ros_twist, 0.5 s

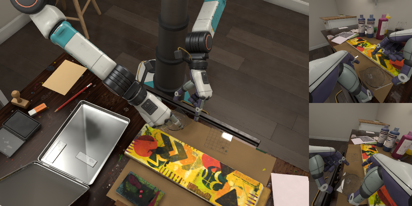R 398 -119 70, -20 46 -86, 92 40 0, 60, tips 15 -7 122, 16 100 119, 7 36 86, -8 31 79, -18 32 70. L 368 -53 48, 21 -53 -82, -91 -40 2, 57, tips 15 5 122, 16 -99 120, 6 -37 87, -9 -32 78, -18 -32 70. Camera 910 -291 896, -57 13 -81, 23 97 0

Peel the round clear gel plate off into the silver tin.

right_twist: {linear: {x: -0.020, y: 0.031, z: -0.061}, angular: {x: 0.00, y: 0.00, z: 0.00}}
right_gripper: {position: 0.060}
right_thumb: {thumb_x: 0.000, thumb_y: 0.000, thumb_z: 0.000}
right_index: {index_x: 0.000, index_y: 0.000, index_z: 0.000}
right_middle: {middle_x: 0.000, middle_y: 0.000, middle_z: 0.000}
right_ring: {ring_x: 0.000, ring_y: 0.000, ring_z: 0.000}
right_little: {little_x: 0.000, little_y: 0.000, little_z: 0.000}
left_twist: {linear: {x: 0.002, y: -0.013, z: -0.067}, angular: {x: 0.00, y: 0.00, z: 0.00}}
left_gripper: {position: 0.056}
left_thumb: {thumb_x: 0.000, thumb_y: -0.004, thumb_z: 0.000}
left_index: {index_x: 0.000, index_y: 0.006, index_z: 0.003}
left_middle: {middle_x: 0.000, middle_y: 0.000, middle_z: 0.000}
left_ring: {ring_x: 0.000, ring_y: 0.000, ring_z: 0.000}
left_little: {little_x: 0.000, little_y: 0.000, little_z: 0.000}
